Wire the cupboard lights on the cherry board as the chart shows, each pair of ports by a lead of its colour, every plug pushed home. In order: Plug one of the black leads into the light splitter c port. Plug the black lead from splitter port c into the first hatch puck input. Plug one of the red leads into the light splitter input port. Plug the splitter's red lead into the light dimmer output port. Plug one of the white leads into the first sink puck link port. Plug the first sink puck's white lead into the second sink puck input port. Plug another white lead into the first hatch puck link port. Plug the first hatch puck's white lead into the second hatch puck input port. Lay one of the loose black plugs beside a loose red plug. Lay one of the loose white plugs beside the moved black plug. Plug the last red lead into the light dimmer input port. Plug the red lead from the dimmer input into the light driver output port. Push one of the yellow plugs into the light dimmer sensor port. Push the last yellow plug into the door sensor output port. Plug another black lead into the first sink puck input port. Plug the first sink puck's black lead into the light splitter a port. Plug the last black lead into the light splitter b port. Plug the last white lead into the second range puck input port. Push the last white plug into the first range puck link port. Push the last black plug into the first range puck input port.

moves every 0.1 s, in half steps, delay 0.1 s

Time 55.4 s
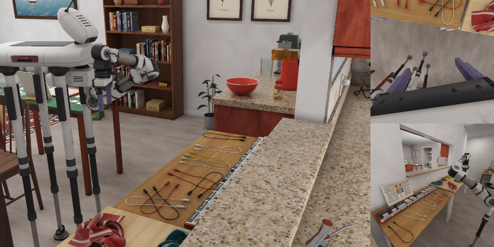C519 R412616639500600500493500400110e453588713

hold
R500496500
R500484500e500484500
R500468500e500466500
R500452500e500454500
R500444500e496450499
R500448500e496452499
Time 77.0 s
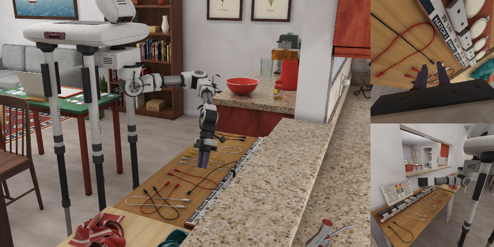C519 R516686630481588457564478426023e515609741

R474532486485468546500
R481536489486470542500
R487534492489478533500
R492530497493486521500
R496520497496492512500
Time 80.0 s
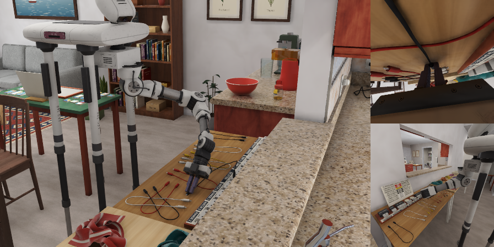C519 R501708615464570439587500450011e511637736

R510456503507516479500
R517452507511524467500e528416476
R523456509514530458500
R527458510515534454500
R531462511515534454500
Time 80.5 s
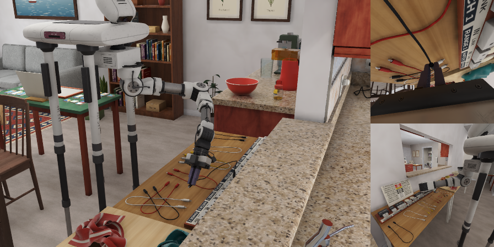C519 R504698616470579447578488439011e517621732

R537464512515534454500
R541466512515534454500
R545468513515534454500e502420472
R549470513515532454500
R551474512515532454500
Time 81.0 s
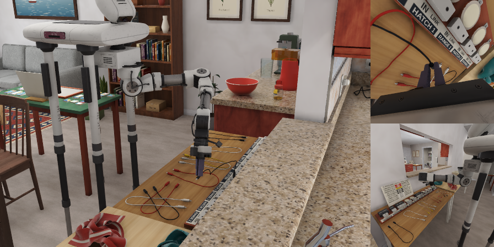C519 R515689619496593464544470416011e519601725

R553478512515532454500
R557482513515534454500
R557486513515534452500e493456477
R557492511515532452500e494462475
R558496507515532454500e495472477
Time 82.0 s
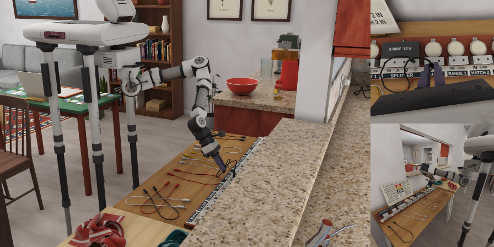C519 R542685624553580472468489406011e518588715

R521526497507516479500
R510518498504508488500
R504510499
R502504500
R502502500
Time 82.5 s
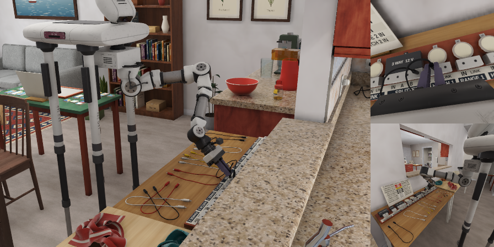C519 R547690623563571469456500410011e519594713

hold
hold
hold
R498506500
R498512500
R500516502
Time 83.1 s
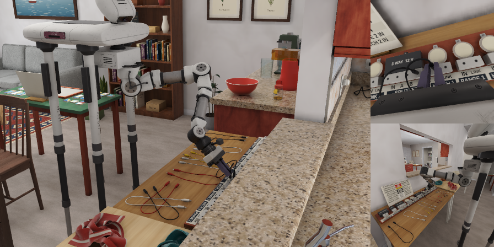C519 R548691623563571469456500410011e519595713

R500514502
R500514500
R500512500e501506494
R500514500e501506494
R500516500e501510494
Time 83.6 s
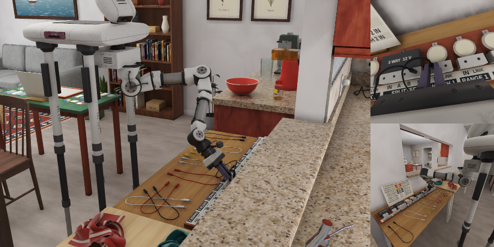C519 R548694623563571469456500410011e520597713

R500520500500500500500e501516494
R500524500
R500524502
R500524502
hold
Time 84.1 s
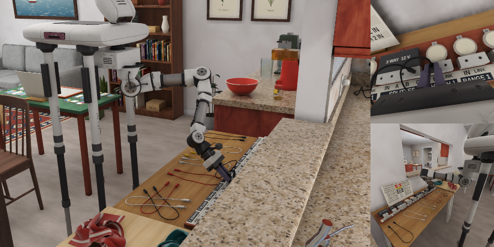C519 R548696623564569468455500410011e520600712

hold
R500506502
R500498502
R500496502
hold
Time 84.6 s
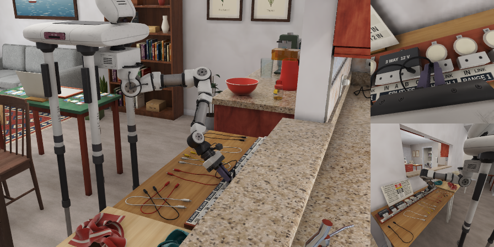C519 R548696623564570468455500410011e520600713

hold
R500498500
hold
hold
hold
R500500500
hold
hold
hold
R500500500500500500513
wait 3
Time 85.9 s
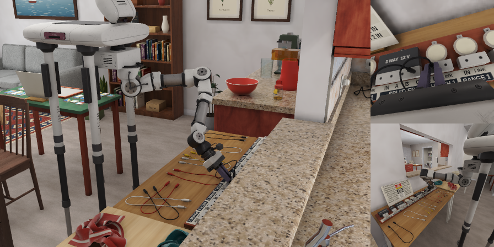C519 R548696623563571468456500410011e520599712

hold
hold
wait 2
R493486505
R484472510502500502500
R471456518505500509500
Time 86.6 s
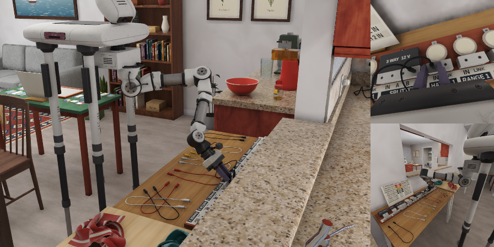C519 R547695623563571469456500410024e520599713

R460450524509500518500
R448452537517500533500e484432528
R439458545522500544500e484448542
R429466552525502552500e486472553
R425474557526502554500e487478545
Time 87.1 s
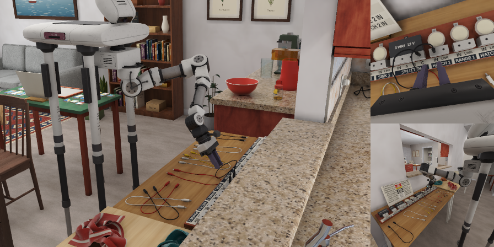C519 R537684631548585477456501410024e517585720

R422484561526502554500e487478530
R422490561526502553500e492490525
R421498565526500553500e497506520
R421506565526500554500e502518516
R423516565528500555500
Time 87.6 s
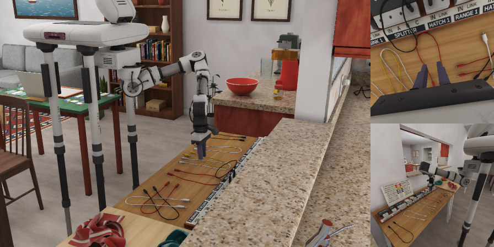C519 R516680648501600501454501411024e515582729

R426524564526502554500
R430534560526502554500
R437544555526502554500e515568492
R449554545526500553500e516574476
R460560535525500548500
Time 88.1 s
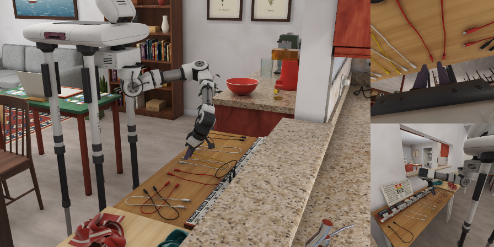C519 R500686662461590521453500412024e517594731

R474552522519500537500
R486536510513502524500
R495520503506502511500
R498510500
hold
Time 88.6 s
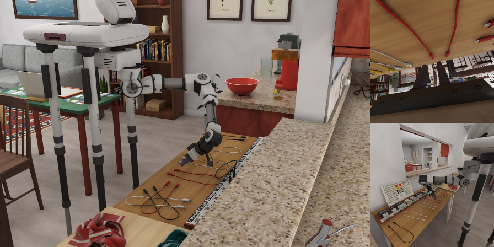C519 R494698667438571534452500412024e519609724

hold
hold
R491512507500496500500
R478524513
R471534518500494500500
R471534516500494500500
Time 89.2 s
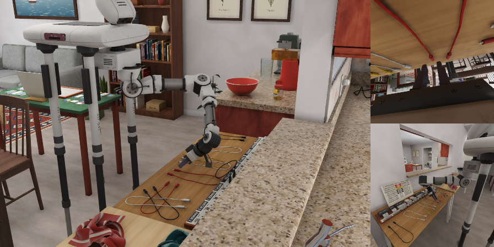C519 R491701669437571533453500411024e519611726

R476532513500494500500
R485526508500496500500
R491520505
R498514502500498500500
hold
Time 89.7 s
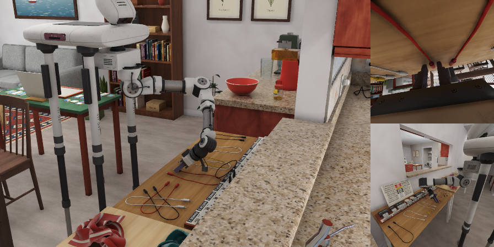C519 R487708671436571531457500410024e518616729

hold
R500502500500500500476
hold
hold
hold
hold
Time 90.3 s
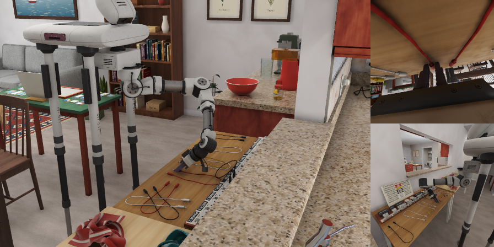C519 R487708671436570530457500410015e518616729

hold
hold
hold
R502492500e500488498
R504478501498500498500e501474504
R512456498494500487500
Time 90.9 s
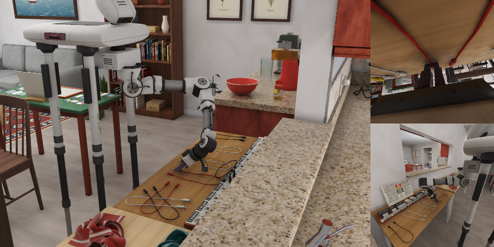C519 R487707671436570530457500410011e518616729

R523442495490500474500
R548426493483500463500
R566428492478502456500
R587434489477502452500e476412541
R597442486479500452500e475420535
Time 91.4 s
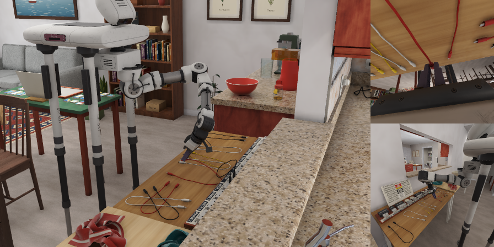C519 R496693670455587521457500410011e516598736

R607452486477500452500e473434530
R611462486477500450500e473450530
R616470485477502450500e479482535
R618478483477502450500e486512536
R620490484477500450500e489516535
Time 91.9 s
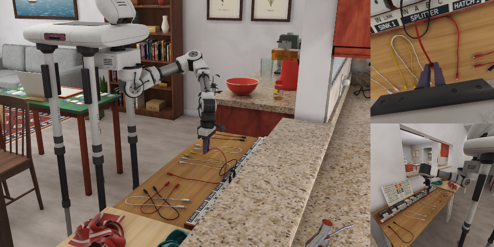C519 R522681666495600502456500410011e510584745

R622496482477500450500e495516521
R620510482477500450500e500524512
R616522481477500450500e504542515
R599536485477500450500e506568517
R579542486477500452500e502586525
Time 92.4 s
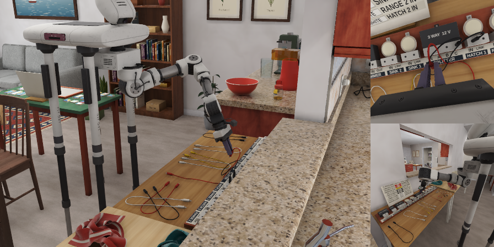C519 R555682660540589480456500410010e509590750

R548540487481502463500
R528532490488500474500
R513520496494500485500
R504512499497500493500
R500506500
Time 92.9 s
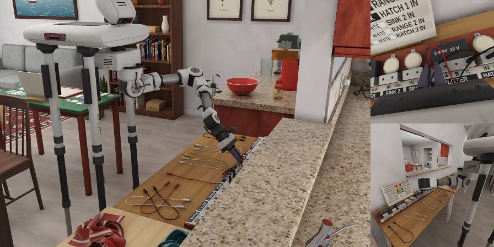C519 R565690658560574470455500411010e509607754

hold
R500502500
hold
hold
R500508500497500495500
R500512502495500491500
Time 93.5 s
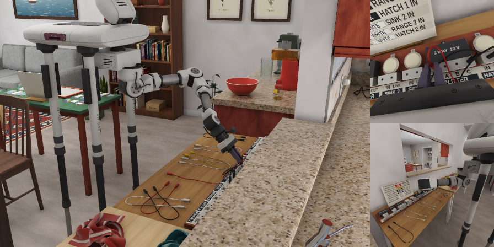C519 R565690658561574470455500411010e509608755

R498516502
R498514502499500496500
R500514500
R500514500e503504494
R500514500e503504494
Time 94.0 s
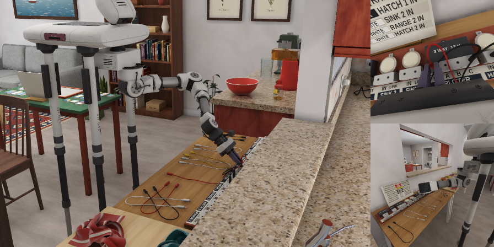C519 R565694658564570468455500411011e508615757

R500516500
R500522500
R500524500
R500524500
R500524500
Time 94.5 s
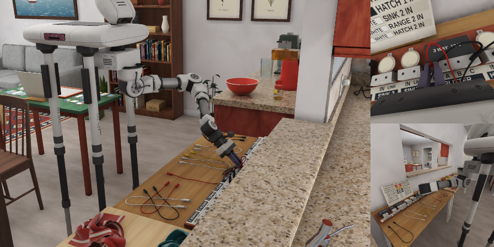C519 R564696658565569468455500411011e508617756

R500518502
hold
hold
R500508500
R500498500
R498496500
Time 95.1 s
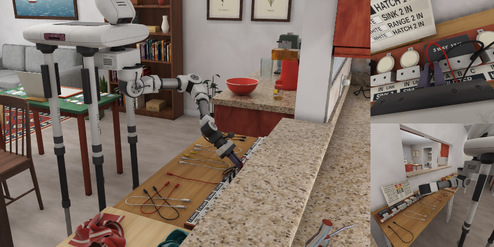C519 R565696658565569467455500411010e508617756

hold
hold
R500498500
hold
hold
hold
R500500500
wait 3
R500500500500500500513
hold
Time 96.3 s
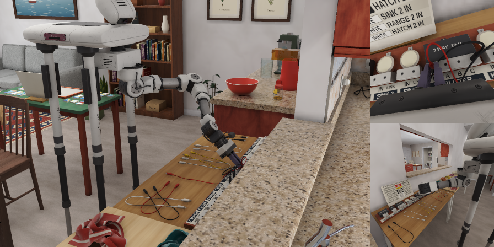C519 R565696658564570468455500411010e508616756

hold
hold
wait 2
R493486503
R483472506500500502500
R468456509505500509500
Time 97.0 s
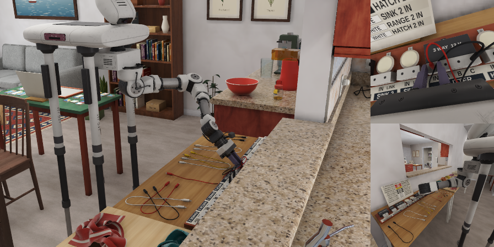C519 R565696658564570468455500411023e508616756

R452450507511500518500
R435448504520502531500e507386479
R417450502524504544500e509376457
R406458496529504551500e508388449
R398466493528504553500e508422447
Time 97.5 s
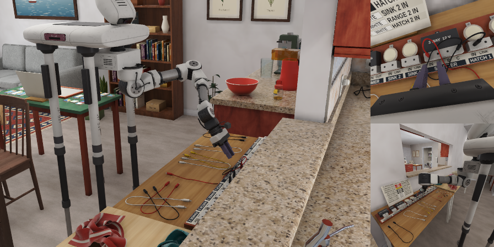C519 R551684660548585477454502411023e508595754

R393478488528504553500e512452445
R391484486528504553500
R389494483530504553500
R389504483530504553500
R392514482530504553500e533534430
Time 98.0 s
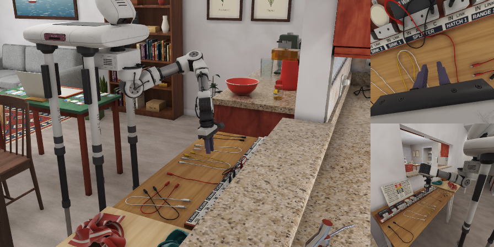C519 R525678658506600500450503413023e511584741

R396522480528504553500e532544424
R402534481528504553500e530558420
R410544482528504553500
R427554487529504551500
R445560492527504547500
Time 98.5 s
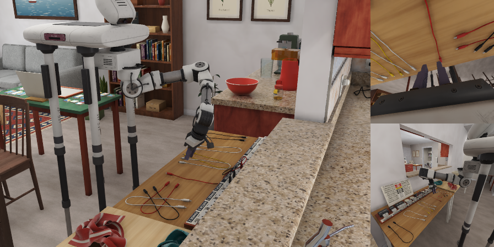C519 R499685654463589526446502416023e519597722

R468552495521504536500
R484536498513502524500
R496518501
R498510502
R500504500500500500500
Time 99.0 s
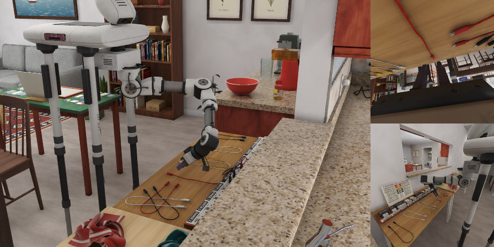C519 R491695653442571540443500418023e520614710

hold
hold
hold
R489508508500496500500e500494510
R473522518500492500500
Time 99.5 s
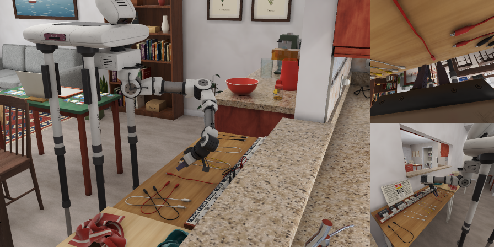C519 R491696653442571540443500418023e520614710

R451540533500492500500
R437550539500492500500
R447546532500490500500
R469532518500490500500
R489520506
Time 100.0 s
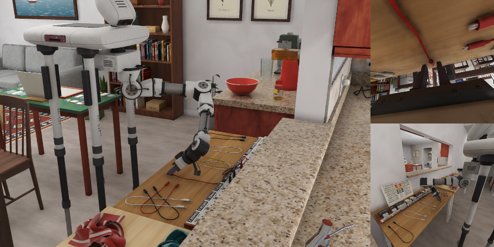C519 R480705660439571536449500414023e520618717

R497514504
hold
hold
R500502500500500500476
hold
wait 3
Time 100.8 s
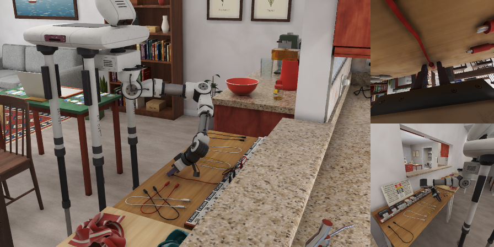C519 R478708661438570534451500413023e519620719

hold
hold
hold
R502492502
R504478503498500498500
R513458506494500487500
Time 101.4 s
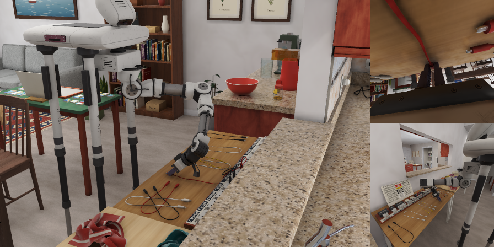C519 R478708661438570534451500413011e519620719

R527444512489500476500
R551430524484498469500e489408561
R572426535483498467500
R589432544483500467500
R596444549485500467500
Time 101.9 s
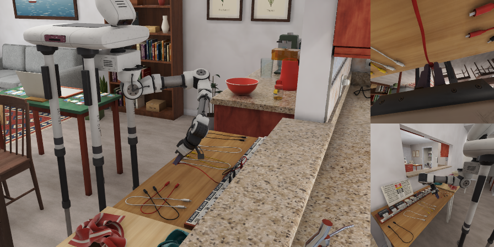C519 R488693666453585525452500412011e517602731

R603454552485500467500e458434579
R607462555485500467500e454444576
R611468555483500465500e451456573
R613474555483498465500e451468570
R615476556483498465500e452478564
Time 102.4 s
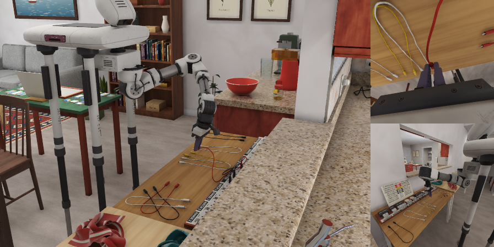C519 R514682678479597512453501412011e507587752

R615482556483500467500e455488560
R613486555483500465500
R615490556483498465500
R615496556485498465500e467518548
R617500554483500465500e474528539
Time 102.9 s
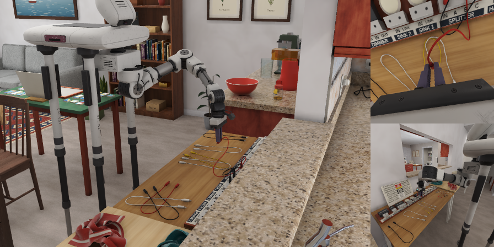C519 R543677692509600496454500411010e496585767

R618506552483500465500e476534537
R616514552483500465500e483548532
R614526549483498465500e488560528
R611534545483498465500e495568519
R594544534483498465500e496572516
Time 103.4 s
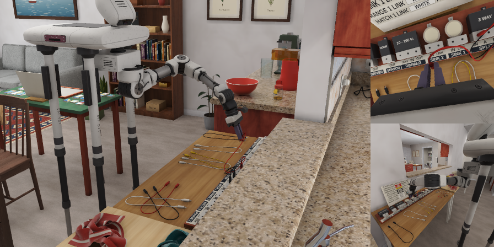C519 R573679705537591482454501411010e491595776

R573548523483500467500
R545542509484500471500
R524532502489500478500
R509522495494498487500
R505512497
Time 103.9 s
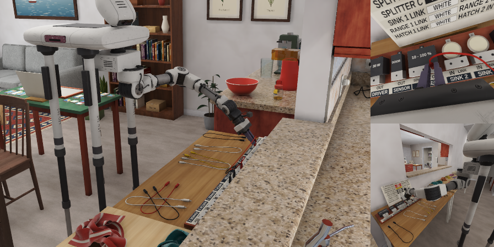C519 R590689710558576471455500411010e489612779

R502506498
hold
hold
hold
hold
R500506502497500495500
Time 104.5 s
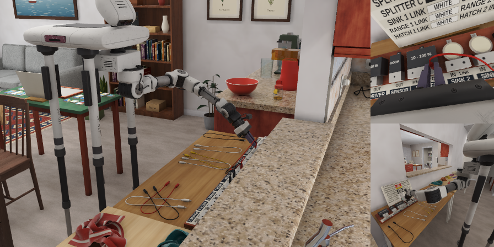C519 R590691710560574471456500410010e489615779

R498510502495500491500
R498514502495500491500
R500512500
R500512502
R500514500
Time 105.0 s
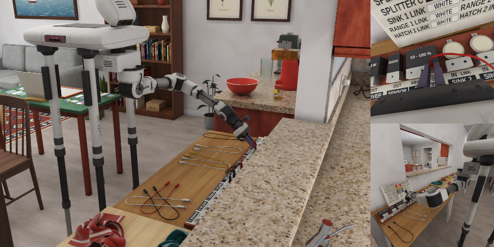C519 R590693710564570469456500410010e486620781

R500516500e503506496
R500518500e503506496
R500520500e503508496
R500526500
R500526500
